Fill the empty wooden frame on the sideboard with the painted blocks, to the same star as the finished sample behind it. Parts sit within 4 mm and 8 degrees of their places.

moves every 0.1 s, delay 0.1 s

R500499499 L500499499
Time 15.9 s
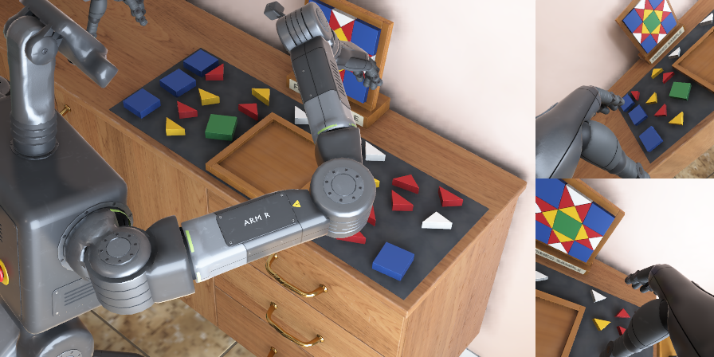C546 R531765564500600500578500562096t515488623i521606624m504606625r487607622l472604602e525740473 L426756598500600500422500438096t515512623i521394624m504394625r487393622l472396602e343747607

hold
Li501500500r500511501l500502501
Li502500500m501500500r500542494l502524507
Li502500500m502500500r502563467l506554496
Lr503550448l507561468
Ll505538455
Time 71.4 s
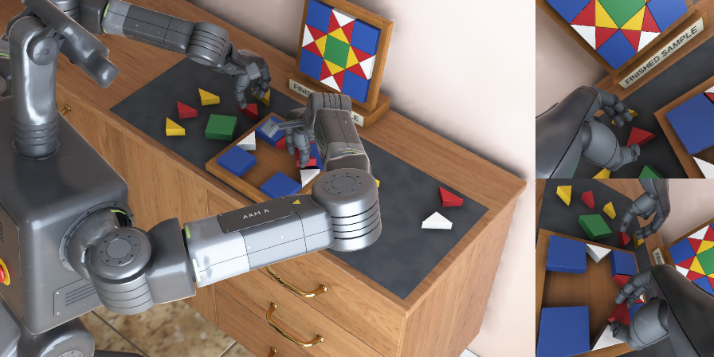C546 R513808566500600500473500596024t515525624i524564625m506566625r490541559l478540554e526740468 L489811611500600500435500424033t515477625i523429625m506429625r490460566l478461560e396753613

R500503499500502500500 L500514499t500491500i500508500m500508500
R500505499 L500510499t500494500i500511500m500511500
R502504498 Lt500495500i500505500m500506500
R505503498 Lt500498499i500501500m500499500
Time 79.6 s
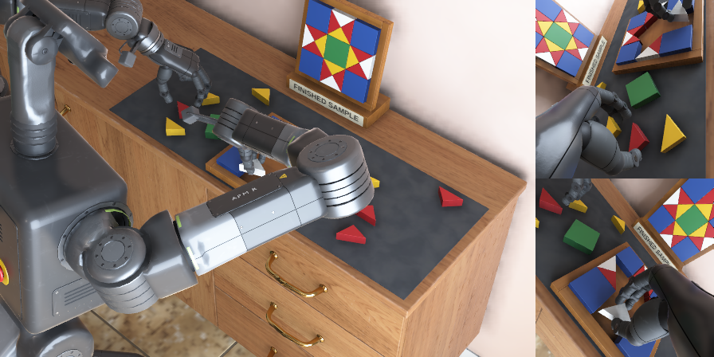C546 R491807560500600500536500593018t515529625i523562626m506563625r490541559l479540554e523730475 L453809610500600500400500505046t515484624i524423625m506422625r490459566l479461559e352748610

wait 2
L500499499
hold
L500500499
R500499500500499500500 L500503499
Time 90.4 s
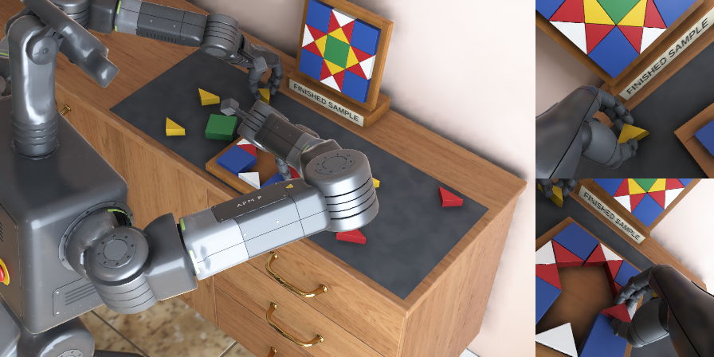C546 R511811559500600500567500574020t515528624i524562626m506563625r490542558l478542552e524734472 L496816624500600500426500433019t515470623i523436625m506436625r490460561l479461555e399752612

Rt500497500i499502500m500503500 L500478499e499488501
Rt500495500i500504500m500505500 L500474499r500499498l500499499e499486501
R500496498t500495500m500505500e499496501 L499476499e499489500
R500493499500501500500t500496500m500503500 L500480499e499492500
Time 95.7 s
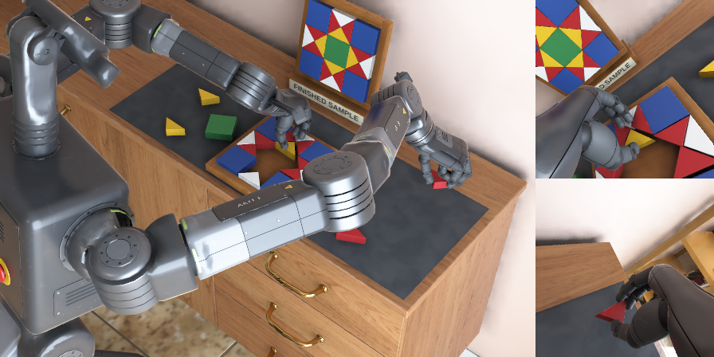C546 R577803547500600500600500500024t515527624i524567626m506564625r490541558l478541553e524737473 L509808580500600500434500425028t515475624i524432625m506432625r490459561l478459555e424748601

R446497513500475500500 L476482522500513500500t500508500i500492500m500492500r500501503l500500502e465488521
R437498515500470501500 L465487533500519500500t500508500i500491500m500492500r500500502l500500502e447490528
R431499516500467501500 L454493543500525500500t500506500i500494500r500500502e430495530
R429500517500466500500 L448498548500528500500e421500525
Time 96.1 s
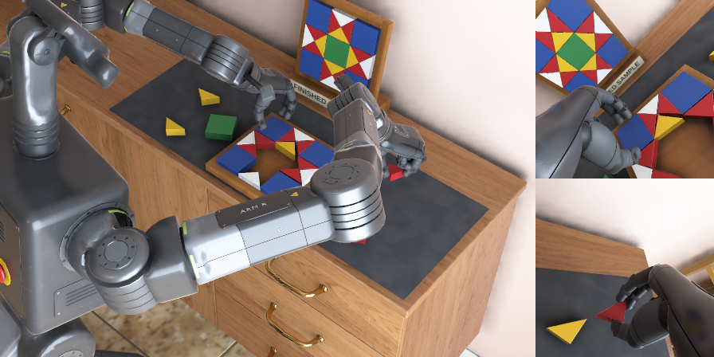C546 R552803552500600500592500540023t515527624i524566625m506564625r490543557l478541553e526732465 L496803593500600500417500445045t515483624i524423625m507423625r490460565l478459558e403744611

R430499518500466500500 L446499551499530500500e421501516
R430499517500465501500 L447502550499530500500l501501501e426499508
R430500517500465501500 L452507546500527500500e441501502
R432500516500467501500 L460510538500523499500e459505499
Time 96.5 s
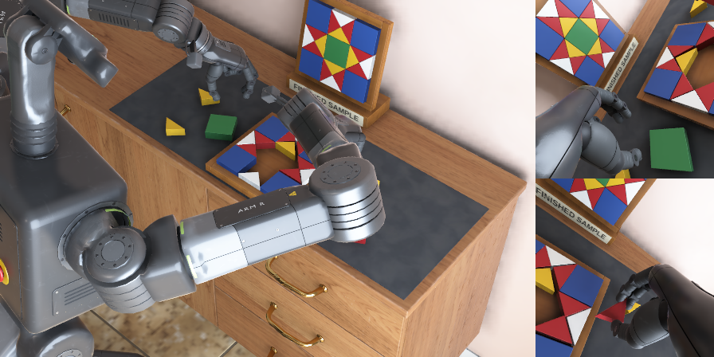C546 R522803558501600500561499579023t515527624i524566625m506564625r490543557l478541553e526731465 L474804613500600500401500483046t515484624i524423625m507423625r490460566l478460559e372744614

R439500514500470501500 L472510526500517500500l500501501
R446501513500473501500e495499517 L482508517500511500500
R458505510500479501500 L492504506
R467508507500484501500 L497501501501502500500
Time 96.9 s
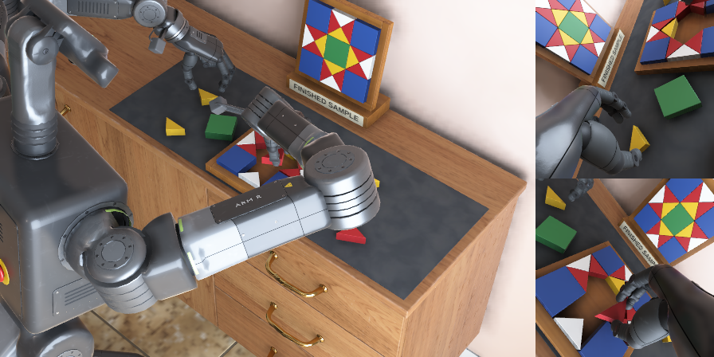C546 R500804564501600500527500596023t515527624i524566625m506564625r490543557l478541553e524730471 L465808621501600499400501500046t515484624i524423625m507423625r490460566l478461559e365746614

R477509504501489501500 Ll501500500
R487507502501493500500
R493504500
R497501499500499500500
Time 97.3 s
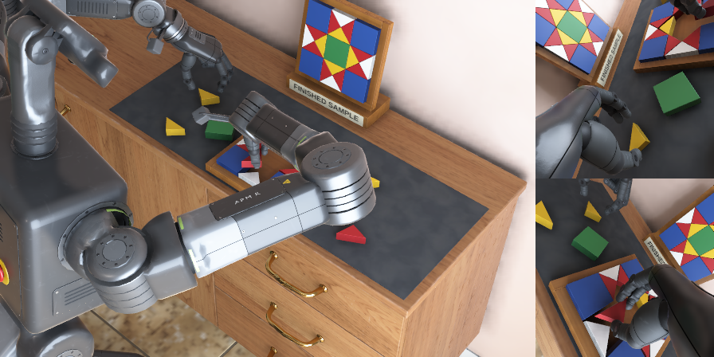C546 R493807565500600500516500599023t515527624i524566625m506564625r490543557l478541553e523733474 L465808621500600500400500501046t515484624i524423625m507423625r490460566l479461559e364746614

hold
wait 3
R501499499 L500499498
R502500498
R501500498
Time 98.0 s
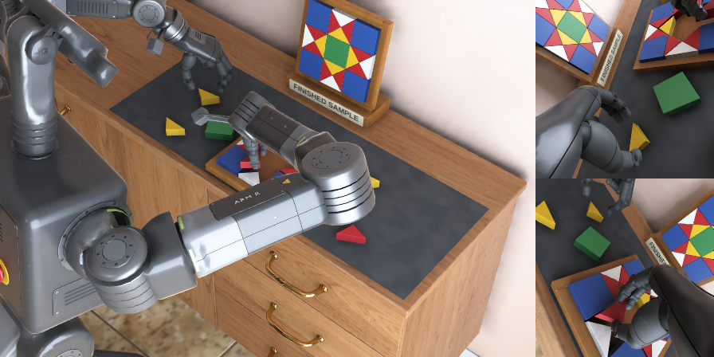C546 R493808565500600500516500599023t515527624i524566625m506564625r490543557l478541553e524733474 L465808620500600500400500501046t515484624i524423625m507423625r490460566l479461559e365746614

L500498498
hold
hold
R500499499500498500500 L500502499
R500499499500497500500 L500507499
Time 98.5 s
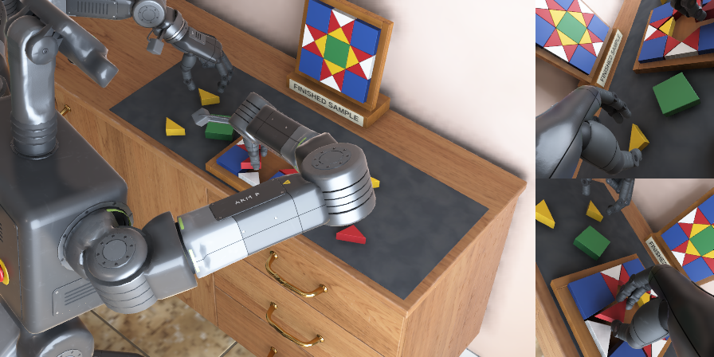C546 R493808565500600500515500599023t515527624i524566625m506564625r490543557l478541553e524733474 L465808620500600500400500501046t515484624i524423625m507423625r490460566l479461559e365747614

R500500499500496500500 L500512499
R499501499500496500500 L500515499t500497500i500503500m500503500
R499503499 L500513499t500491500i500508500m500508500
R499505499 L500509499t500488500i500512500m500512500
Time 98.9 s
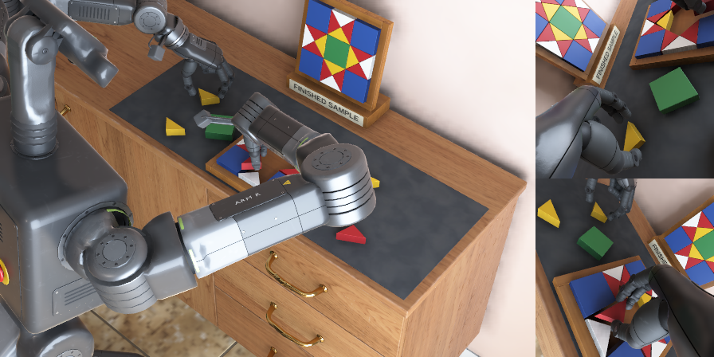C546 R493808565500600500510500599023t515527624i524566625m506564625r490543557l478541553e524734474 L465814620500600500400500501043t515482624i524425625m506424625r490460566l479461559e366749614

R497504498 L500504499t500489500i500512500m500512500
R495502497 L500501499500500500500t500498500i500501500m500501500
R495501497 Lt500495498i500499499m500500498r500500498l500499498
R496501498t500505499i499496499 Lt500494498m500500498r500500497l501500497
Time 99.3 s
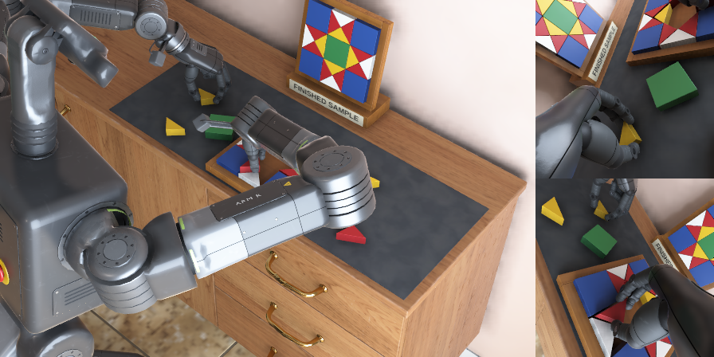C546 R492810564500600500510500599023t515527624i524566625m506564625r490543557l478541553e524735474 L465816621500600500400500501027t515475625i524434626m506432626r490460566l479461559e366749614

Rt500502500i500499500m500499500 Lt500492498i499504499m500505499r500500497
Rt500499500i500501500m500501500 Lm500506499r500500497l500500498
Rt500499500i500502500m500502500 Lr500500497l500500498
Rt500498500i500502500m500503500 L500497498r500500497l500500498
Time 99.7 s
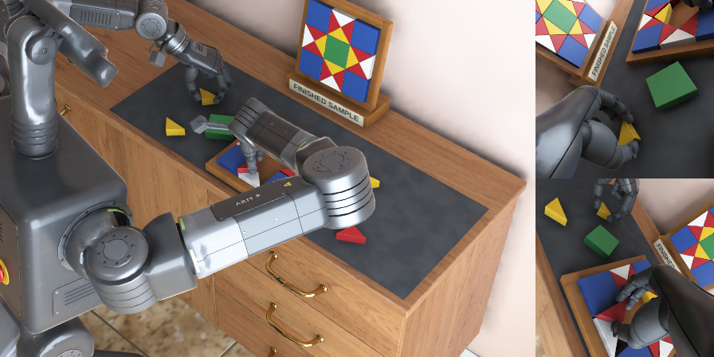C546 R491811564500600500510500599025t515525624i524567626m506564625r490543557l478541553e524735474 L465816620500600500400500501025t515473624i524434625m506432625r490460562l479461556e366749614

Rt500498500i500503500m500503500 L500492499r500500497l501499498
Rt500495500i500506500m500508500r500499501l500500501 L500485499
R500496499t500493500i499509500m500510500r500500503 L500478498500501500500
R501493498t500495500i499509500r500500504l500499502e499494500 L501475495500503501500i500502500r500499499l500499499
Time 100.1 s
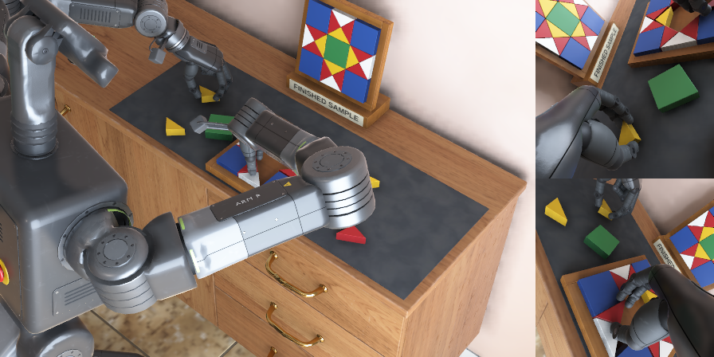C546 R491811564500600500510500599034t514522624i524572625m506570625r490542558l478541553e524735474 L465812620500600500400500501025t515473624i524434625m506432625r490460559l479460554e365748614

R504486495i500503500m501503500r500499503l501498503e500489494 L504475492500507500500
R509482490t501504500i500496500m501497500r500498506l501498506e502487487 L507479488500512500500
R517484482500501500500m500495500e504489479 L510487483500517500500r500499499l500500499
R526489474500502500500i500495500m500496500l500500503e506493470 L513494477500523500500
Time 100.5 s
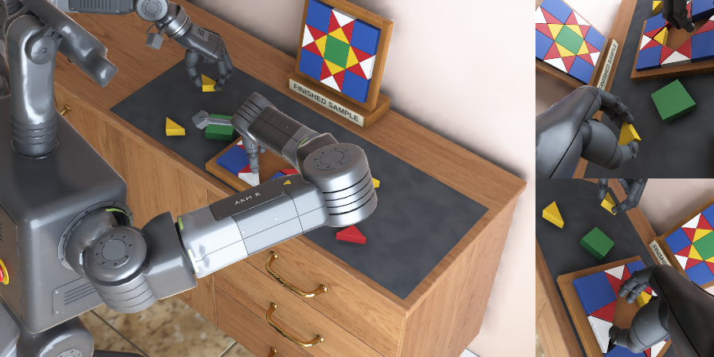C546 R494805562500600500510500599039t515520624i524575626m506574625r490540564l479539558e525730469 L467804617500600500401500514025t515473624i524434625m506432625r490459558l479459553e368746614

R536493467501503500500t500504500i500498500l500501500e507495459 L516497473500528500500
R542497460500504500500t500501500i500498500 L519499468500533500500
R546499456500504500500t500503500i500498500m500498500 L521499465500536500500
R547499455500504500500t500499500i500499500m500500501l500500501 L521499464500537500500e547506496
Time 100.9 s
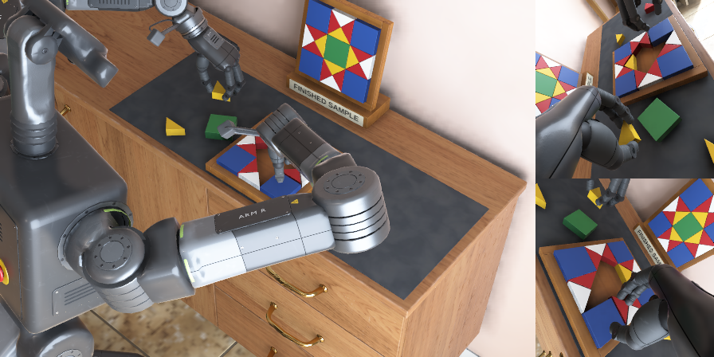C546 R510803548500600500515500599033t515524624i524571625m506571625r490540566l479539559e528730449 L475803606500600500416500554025t515473624i524434625m506433625r490458558l478459552e382749615

R546500456500504500500m500501500 L521498465500537500500e550504493
R543502458500504500500m500501500 L521498466500537500500e552504488
R538506463500503500500 L521499466500537500500e554505484
R531510470499503500500 L520499466500536500500e554504480
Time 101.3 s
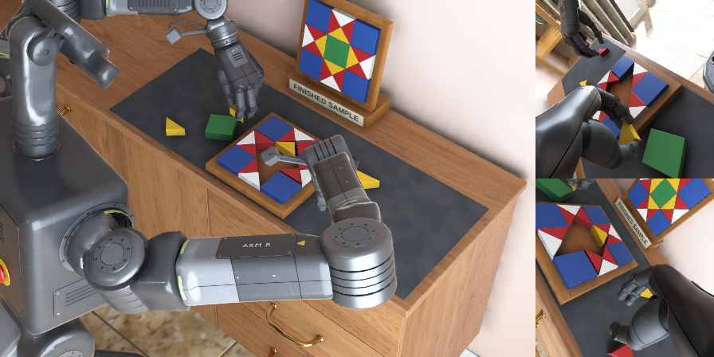C546 R529804531500600501521499598033t515523624i524571625m506571625r490540566l479539560e527732430 L484803592500600500455500589025t515473624i524434625m506433625r490458558l478459552e403750611

R520512480 L517501469500533500500e549504478
R513507488 L515501473500529499500e543502477
R505503494 L512505479500523500500
L509509483500518500500
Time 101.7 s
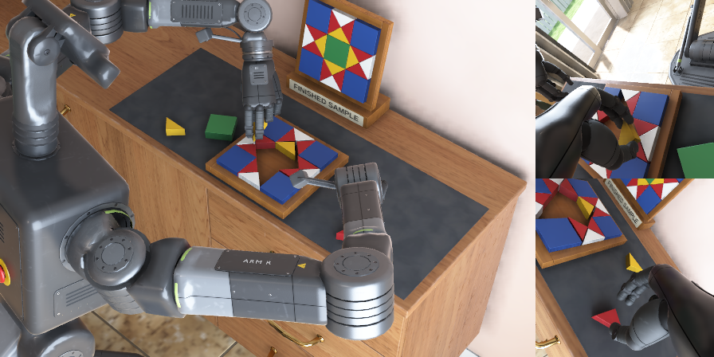C546 R538808523500600500522500597033t515523624i524571625m506571625r490540566l479539560e526734426 L492804579500600500499500600025t515473624i524434625m506433625r490458558l478459552e421752602

L506509489500512500500
L503507494500507500500
hold
L499501499
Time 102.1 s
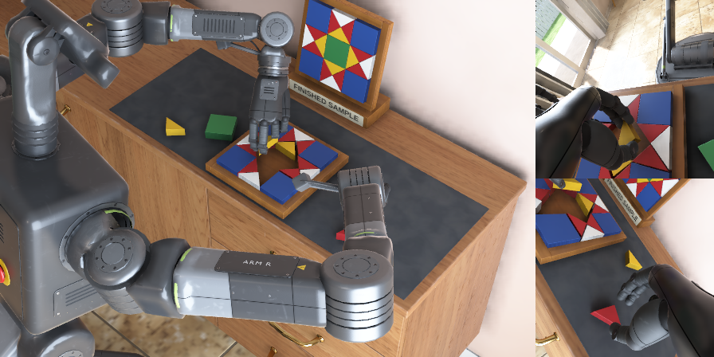C546 R538808523500600500522500597033t515523624i524571625m506571625r490540566l479539560e526734426 L495807575499600499515501599025t515473624i524434625m506433625r490458558l478459552e427754598

L499499500501500499500
hold
hold
hold
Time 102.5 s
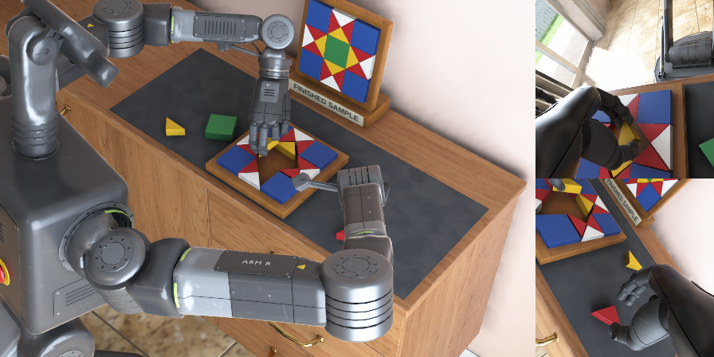C546 R538808523500600500522500597033t515523624i524571625m506571625r490540566l479539560e526734426 L495807575500600500516500599025t515473624i524434625m506433625r490458558l478459552e427753598

hold
R498499501 L498499501
R497499501 L497499501
hold
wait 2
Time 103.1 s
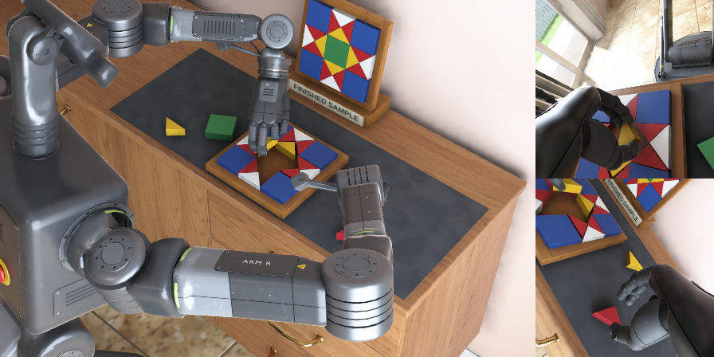C546 R537808523500600500522500597033t515523624i524571625m506571625r490540566l479539560e526734426 L495807575500600500515500599025t515473624i524434625m506433625r490458558l478459552e426753599

R499502500500501500500 L499499500500499500500
R499506500 L498499501500497500500
R499512500 L498500501500496500500
R499515500t500503500i500497500m500497500 L498502501499497500500
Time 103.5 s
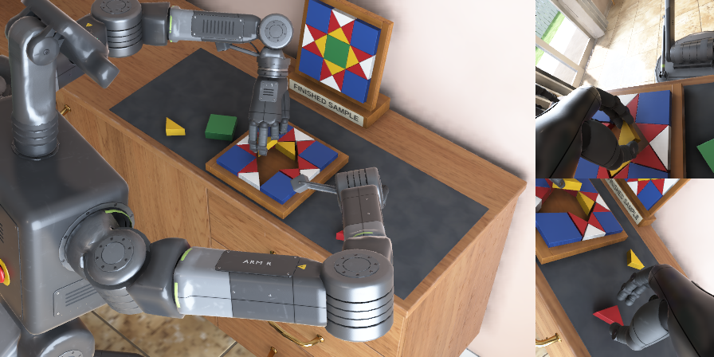C546 R537811523500600500523500597033t515523624i524571625m506571625r490540566l479539560e527736426 L495808576500600500512500599025t515473624i524434625m506433625r490458558l478459552e425754599

R499514500t500508500i500491500m500491500 L499504501499498500500
R499509500t500504500i500496500m500496500 L498506501t501494499i499503499r499499499
Rt500506499i500497499m500497499r500500499l500500498 L497505503
R499500500t500501500i500497500m500497500r499500500l500500499 L495504506
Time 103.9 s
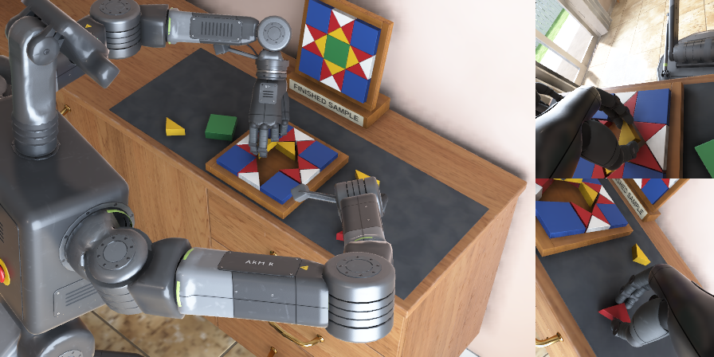C546 R538816523500600500523500597022t515528624i524565625m506565625r490540566l479539560e527738427 L494810576500600499510501599025t515473624i524435625m506433625r490458557l478459552e425755600

Rt500503500i500495500m500495500 L495501506
Rt500499500i500501500m500500499r500500501l500500501 L496500504
Rt500505499i500500499m500500499r500500499l501500500 L498500502
R499498500t501508498i499499499m500499499r500500497l501500497 Lt501495499i499502500m500503499
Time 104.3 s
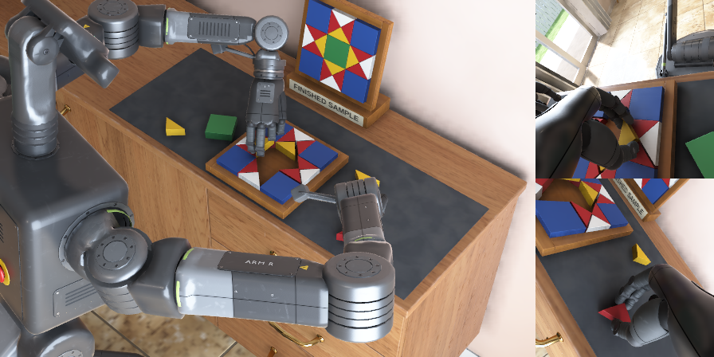C546 R538816523500600500523500597021t515529624i524564625m506564625r490540566l479539559e527738427 L493811578500600499510501599025t515473624i524435625m506433625r490458557l478459552e424756600

R499493500t501507498r500500497l501500497 Lt500498500i500501500m500501500
R498486501i499496499m500496499r500500497 Lt500501500i500499500m500499500
R496479502500499500500t500505499r500500497l500500498 Lt500502500m500499500
R493475505500496500500l500500498e499489502 Lt500503500i500498500m500498500
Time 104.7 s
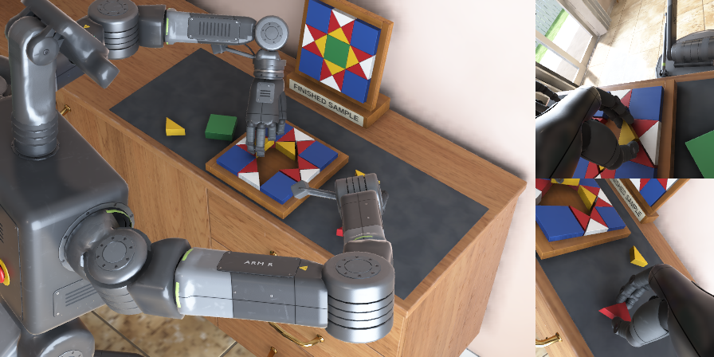C546 R537811524500600500523500597018t516530624i523564625m506564625r490540562l479539556e527736427 L493811578500600500510501599026t515474624i524433625m506431625r490458557l478459552e424756600

R487476511500490500500r500500497l500500498e500488507 Lt500504500i500498500m500498500e501497500
R480480519500484500500l500501498 Lt500507500i500493500m500494500r500501501l500500501
R471487529500478500500 L499497501t500509501i499491500m500493500r500500502
R463494535500472500500r500501499l500501498 L498493501t500509500i499494500m500496500r500502506l501502505
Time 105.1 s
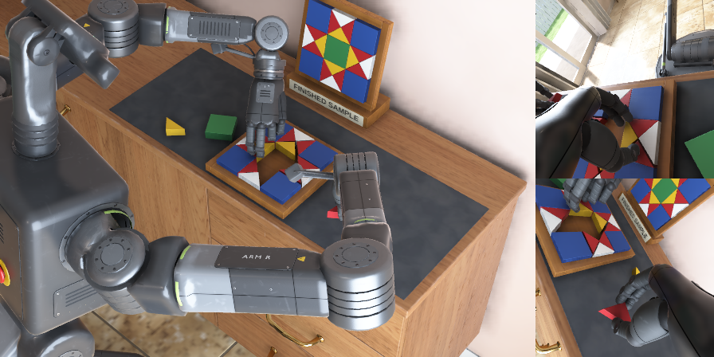C546 R529803531500600500502500600019t515530624i523563625m506563625r490540559l478540553e528733432 L493811578500600500510500599039t515480624i524427625m506425625r490458558l478459553e424755600

R458498539500468500500 L494486502500502500500t500504500
R456498541500466500500e505513548 L487481505500505500500t500495500i500503500m500503500r500501506l501501506
R456499541501466500500r500501499e502514553 L476482510500509499500t500495500i500501500m500501500l500500503
R457501540501467500500e498517554 L464486515500514500500t500491499i500502500m500503499r500499500l500499500
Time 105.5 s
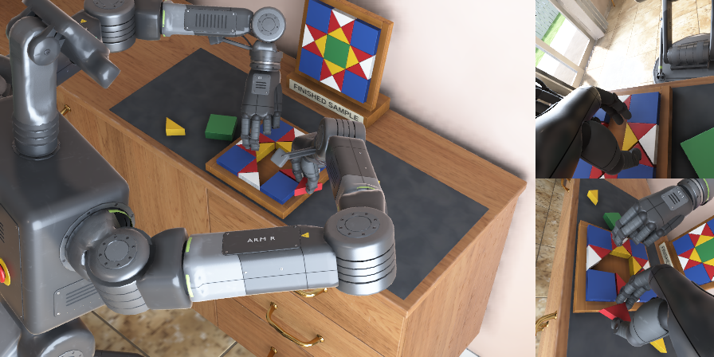C546 R512803547500600500455500589018t515530624i523563625m506563625r490541558l478541552e529738452 L488805580500600500517500598039t515480624i523426625m506426625r490460565l479461559e420752603

R463506534500471500500e495519551 L453492520500518500500t500497500i500503500m500503500r500500501l500500501
R470508528500476500500e493517543 L447496523500521500500t500497500i500502500m500502500r500500501l501500500
R479509518501484500500 L444501525500523501500t500501500l500500501
R487506511501490500500 L444502524500523501500t500498500i500501500m500501500
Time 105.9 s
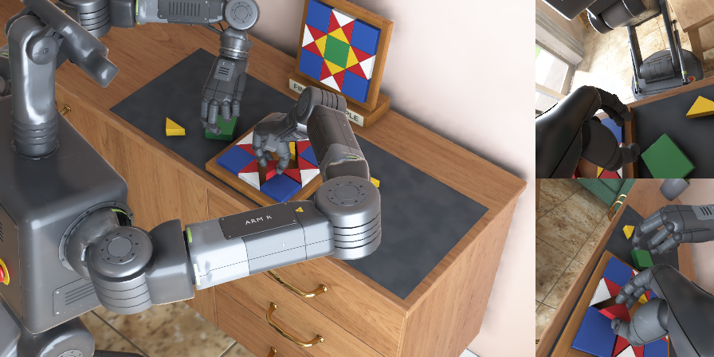C546 R498806559500600500427500569018t515530624i523563625m506563625r490541558l478541552e526744469 L467803590501600500545500589033t515476624i523428625m506428625r490460566l479461559e406750610

R495503504 L450506520500520501500t500501500
L457511518500517501500e472501508
L471511512500512501500
L481509507500508501500
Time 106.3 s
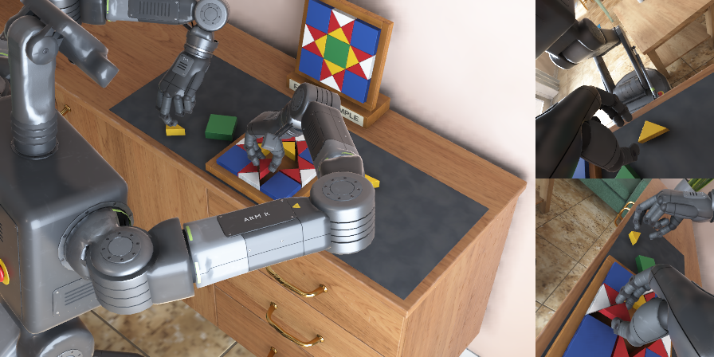C546 R497808561500600500425500566018t515530624i523563625m506563625r490541558l478541552e526746471 L449807597500600500565500576033t515477624i523429625m506429625r490460566l478461559e393751613

L491505503
L497501500
hold
hold
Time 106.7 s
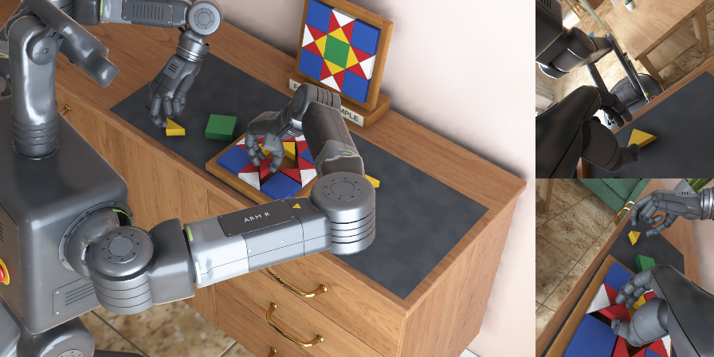C546 R497808561500600500425500566018t515530624i523563625m506563625r490541558l478541552e526746471 L447808598500600500568501574033t515477624i523429625m506429625r490460566l478461559e392751613

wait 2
R501499498 L501499498
hold
R500499498
hold
